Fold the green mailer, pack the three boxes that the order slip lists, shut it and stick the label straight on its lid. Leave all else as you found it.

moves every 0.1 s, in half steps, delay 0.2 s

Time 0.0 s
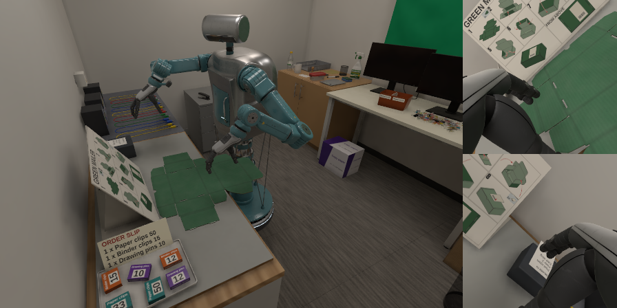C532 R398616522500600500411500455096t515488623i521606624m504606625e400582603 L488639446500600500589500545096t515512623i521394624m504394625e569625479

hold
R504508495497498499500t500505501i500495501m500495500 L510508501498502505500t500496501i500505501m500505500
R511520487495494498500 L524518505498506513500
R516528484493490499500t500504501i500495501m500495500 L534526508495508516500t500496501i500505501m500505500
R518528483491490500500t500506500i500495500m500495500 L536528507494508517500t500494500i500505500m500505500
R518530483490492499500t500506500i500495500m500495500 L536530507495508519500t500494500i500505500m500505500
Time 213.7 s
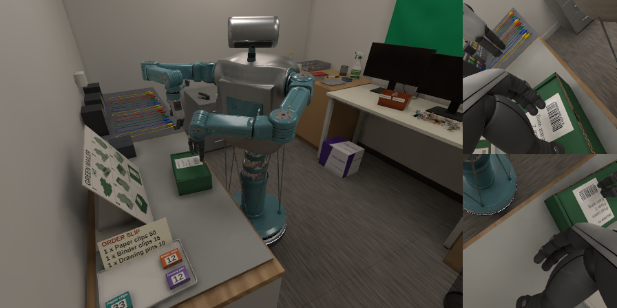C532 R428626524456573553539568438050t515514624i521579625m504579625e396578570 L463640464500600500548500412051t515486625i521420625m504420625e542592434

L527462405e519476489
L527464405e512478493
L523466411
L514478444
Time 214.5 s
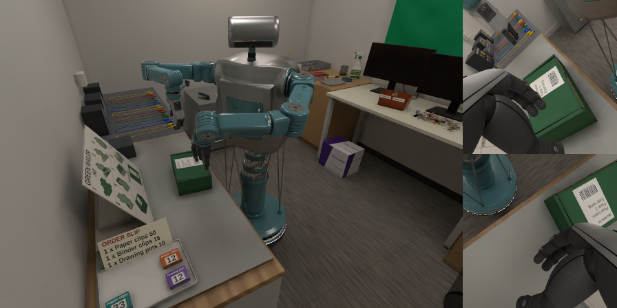C532 R428626524456573553539568438050t515514624i521579625m504579625e396577570 L471629437500600500548500412050t515486625i521421625m504420625e547585431

hold
hold
R502500499
hold
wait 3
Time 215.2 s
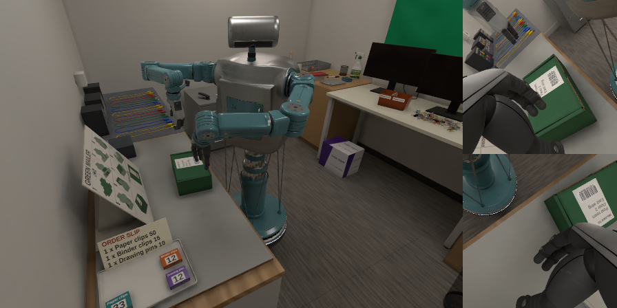C532 R428626524456573553539568438050t515514624i521579625m504579625e396577569 L471629437500600500548500412050t515486625i521421625m504420625e547585431

hold
hold
hold
hold
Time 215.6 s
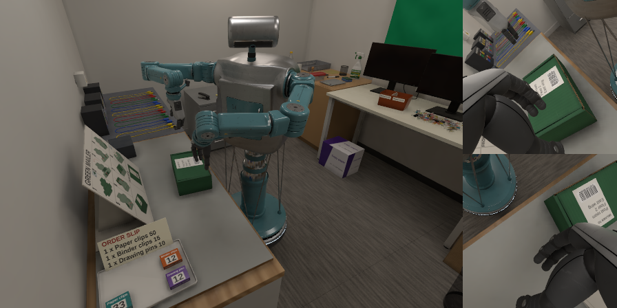C532 R428626524456573553539568438050t515514624i521579625m504579625e396577569 L471629437500600500548500412050t515486625i521421625m504420625e547585431

hold
hold
hold
hold
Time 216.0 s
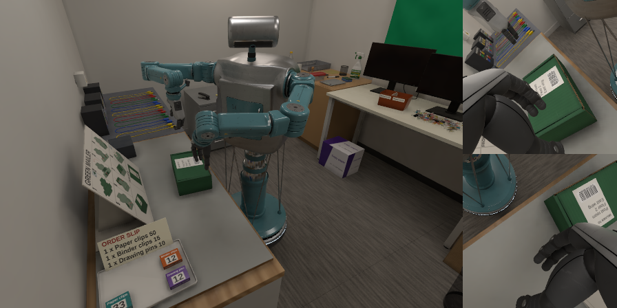C532 R428626524456573553539568438050t515514624i521579625m504579625e396577569 L471629437500600500548500412050t515486625i521421625m504420625e547585431

done
